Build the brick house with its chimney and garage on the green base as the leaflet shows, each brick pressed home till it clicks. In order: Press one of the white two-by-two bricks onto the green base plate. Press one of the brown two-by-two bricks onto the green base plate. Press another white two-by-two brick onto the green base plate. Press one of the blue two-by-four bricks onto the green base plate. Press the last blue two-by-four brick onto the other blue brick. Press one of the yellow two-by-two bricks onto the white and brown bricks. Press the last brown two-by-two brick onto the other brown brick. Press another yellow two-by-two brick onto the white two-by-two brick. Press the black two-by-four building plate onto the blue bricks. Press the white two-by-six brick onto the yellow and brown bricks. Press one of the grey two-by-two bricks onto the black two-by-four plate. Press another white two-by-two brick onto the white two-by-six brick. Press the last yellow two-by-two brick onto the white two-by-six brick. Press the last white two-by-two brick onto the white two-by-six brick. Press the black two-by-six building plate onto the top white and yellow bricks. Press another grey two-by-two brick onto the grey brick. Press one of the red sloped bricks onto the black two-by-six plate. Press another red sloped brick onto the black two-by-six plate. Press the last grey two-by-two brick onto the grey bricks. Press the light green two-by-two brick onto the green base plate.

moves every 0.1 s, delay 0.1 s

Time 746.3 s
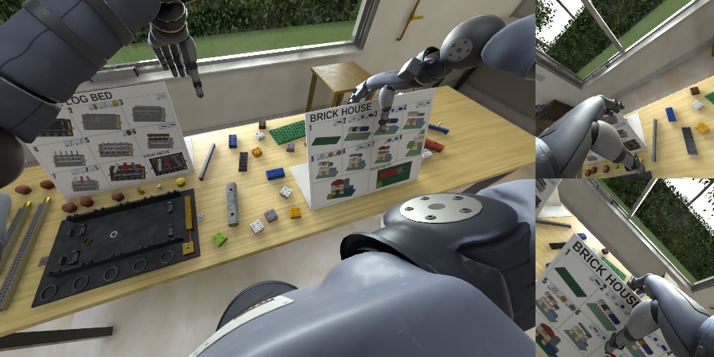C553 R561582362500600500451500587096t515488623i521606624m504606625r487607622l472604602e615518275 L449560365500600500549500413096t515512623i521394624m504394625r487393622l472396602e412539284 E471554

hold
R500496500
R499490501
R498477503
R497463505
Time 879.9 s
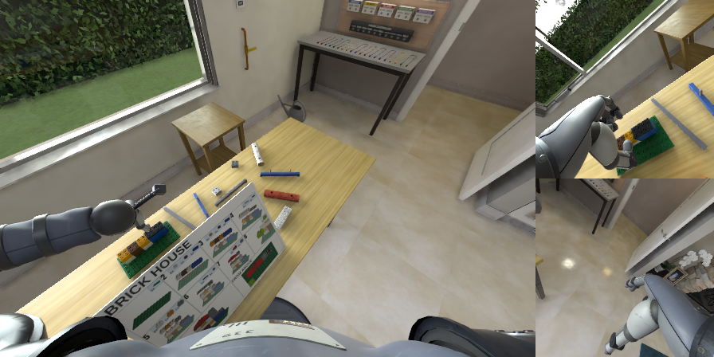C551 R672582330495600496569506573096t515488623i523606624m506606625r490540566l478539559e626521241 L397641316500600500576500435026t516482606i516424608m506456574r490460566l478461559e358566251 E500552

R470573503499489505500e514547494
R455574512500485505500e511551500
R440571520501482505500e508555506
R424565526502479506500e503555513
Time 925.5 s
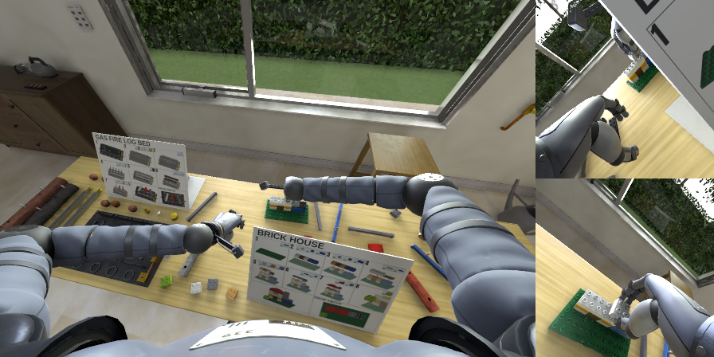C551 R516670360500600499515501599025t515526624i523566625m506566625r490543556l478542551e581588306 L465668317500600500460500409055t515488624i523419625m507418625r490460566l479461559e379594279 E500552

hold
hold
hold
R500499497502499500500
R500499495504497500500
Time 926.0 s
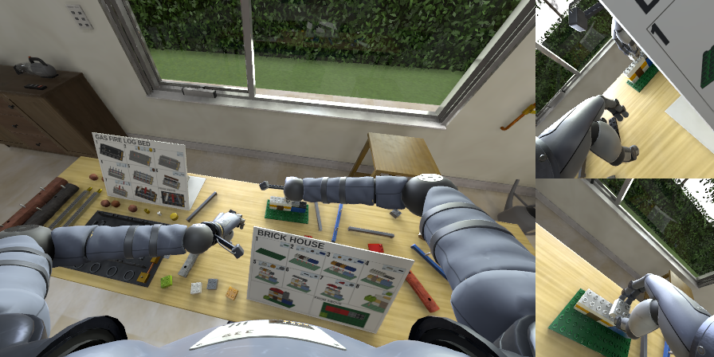C551 R516670360500600499515501599025t515526624i523566625m506566625r490543556l478542551e581588306 L465668317500600500460500409055t515488624i523419625m507418625r490460566l479461559e379594279 E500552

R501501495505498500500
R501503496506499499500
R501505496508500499500
R500506497508500499500e498507497
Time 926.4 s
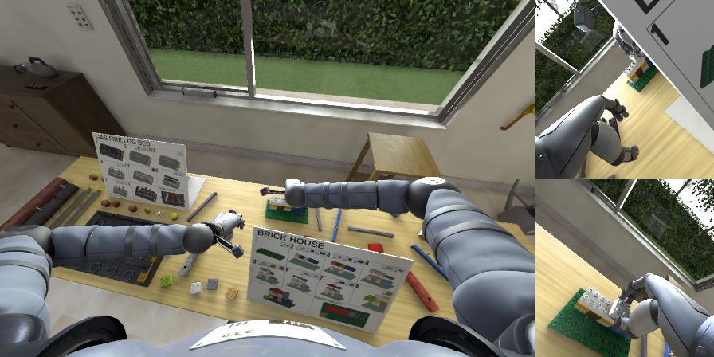C551 R516670358501600507512493599025t515526624i523566625m506566625r490543556l478542551e582590305 L465668317500600500460500409055t515488624i523419625m507418625r490460566l479461559e379594279 E500552

R500505498505500499500e497504499
R500503500t503538483e498502500
R502502501
R503501503499500500500 L500500500
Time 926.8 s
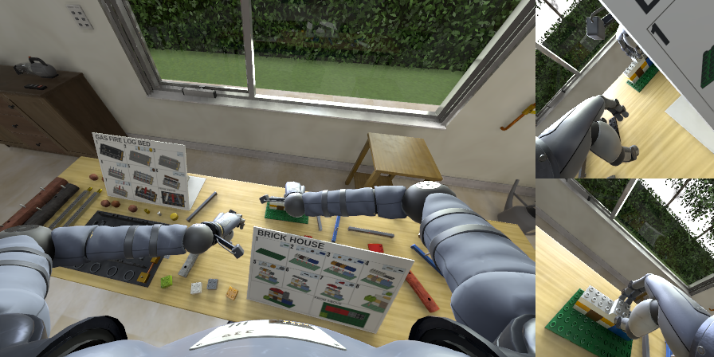C551 R517672358502599515512485598025t515526624i523566625m506566625r490543556l478542551e582592304 L465668317500600500460500409055t515488624i523419625m507418625r490460566l479461559e379594279 E500552

R503502505492500501500
R502503506486500502500
R501506504490500502500
R500508501t504539482
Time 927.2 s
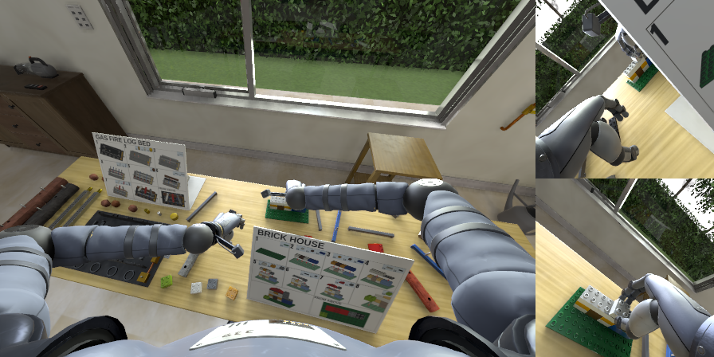C551 R517673359500600502513498599025t514526624i523566625m506566625r490543556l478542551e582590305 L465668318500600500460500409055t515488624i523419625m507418625r490460566l479461559e379594279 E500552

R500511499
R500512499
R500511499
Rt506540482i498480493m500479491
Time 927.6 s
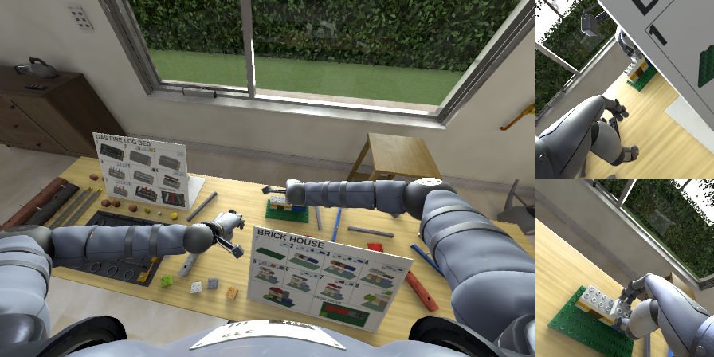C551 R517674360499600502513498599025t514526624i523566625m506566625r490543556l478542551e581590306 L465668318500600501460500409055t515488624i523419625m507418625r490460566l479461559e379594280 E500552

hold
hold
hold
hold
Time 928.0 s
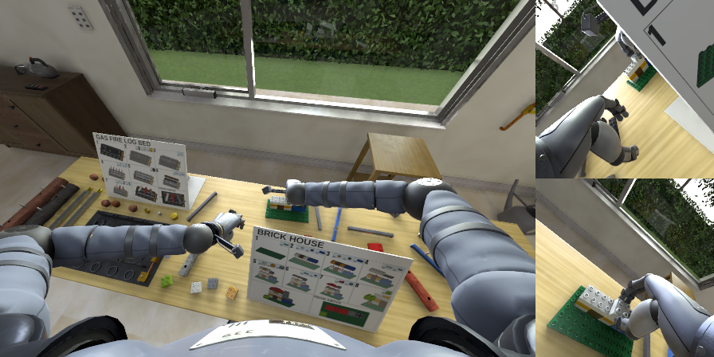C551 R517674360499600502513498599025t515526624i524565625m509565625r490543556l478542551e581590306 L465668318500600501460500409055t515488624i523419625m507418625r490460566l479461559e379594280 E500552

R499505499t502522493i498490497m498490496 L500501498
R500500499t500501500i499500500m500499500e500496502 L500502492
R500499499t500498500i500501500m500501500 L499503484
R500498499t500498500i500502500m501502500 L499503476
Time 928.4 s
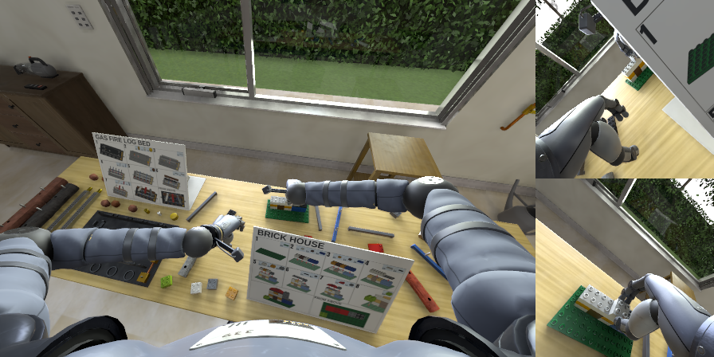C551 R518673359500600501513499599028t515524624i524567625m508566625r490543556l478542551e582589305 L465669314500600500460500409055t515488624i523419625m507418625r490460566l479461559e379594278 E500552

R500495499t500497500i500504500m500503500 L499504467
R500491501501500500500t500493500i500508500m500508500r500499502l500499501 L499506461e496507485
R502486506t500488500i500514500m499514500r500497503l500500503 L499510458500499500500
R504483512500498500500t500491500i500510500m498511500r500498506l500499503 L499513457
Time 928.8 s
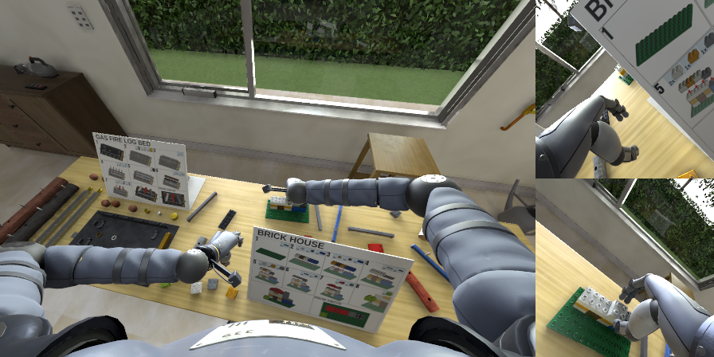C551 R518671360500600502513498599039t515518624i524573625m509573625r490542557l478541552e582588306 L464671300500600501460500408055t515488624i523419625m507418625r490460566l479461559e377597272 E500552

R506485523500494500500t500495500r500499504l501498506 L498515458
R509489535500492500500t500499500 L499517461e501511483
R512494542500491500500r500500502l500500503 L499517467
R513496546500489500500t500501500r500500502l500500502e492488508 L499515474499500500500
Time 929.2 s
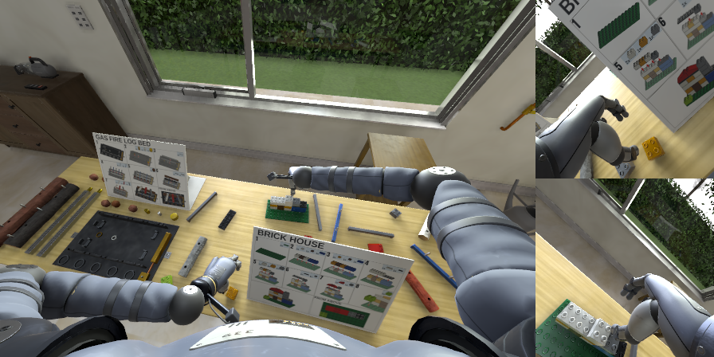C551 R521665372500600501504499600055t515511624i524581625m507581625r490541562l479539557e583584308 L464678282500600500460500408055t515488624i523419625m507418625r490460566l479461559e377603264 E500552

R517497545499487500500r500500502e490488509 L499513482
R519496543500486500500r500500502e489490508 L500511489
R522496535500486500500r500500502 L500508495
R523496527500486500500r500500502l501500501 L500506499
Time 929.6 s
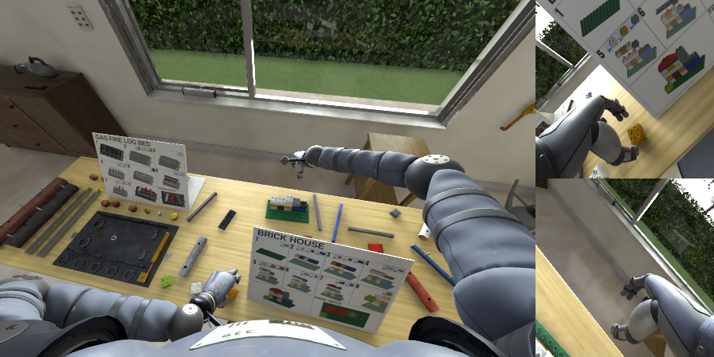C551 R529664391500600500484500599054t515512624i524581625m507581625r490540564l478539559e579579311 L464683275500600500461500408055t515488624i523419625m507418625r490460566l479461559e378606259 E500552

R522497520500487500500 L501504500
R518500514501490500500 L501502500
R511505508501494500500
R505508503500497500500
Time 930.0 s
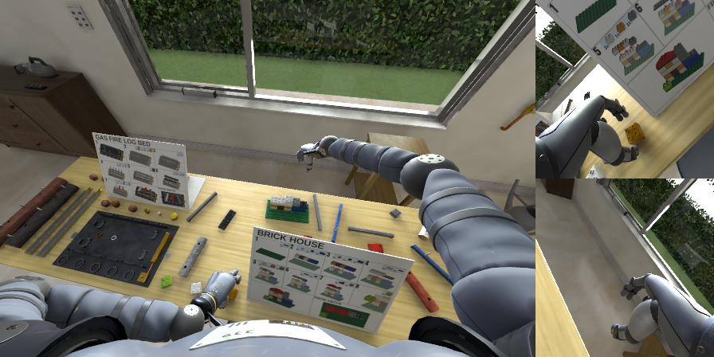C551 R537663399499600501468499595054t515512624i524581625m507581625r490540566l479539560e577579312 L464685275500600500460500408055t515488624i523419625m507418625r490460566l479461559e378607259 E500552

R501506500
hold
hold
L500506499t500495500i500504500m499504500
